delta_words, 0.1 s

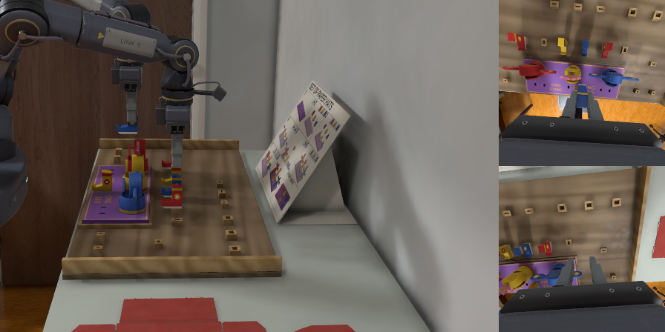R -135 449 1460, 0 100 0, 11 0 -99, 29. L -259 405 1646, 0 100 0, 11 0 -99, 18. Base. Camera 631, 1 30 95, 100 -4 0

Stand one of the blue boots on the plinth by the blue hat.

R right 7 up 2 near 7 tipaway 0 L left 30 down 24 near 52 tipaway 0 close 4 B500500500
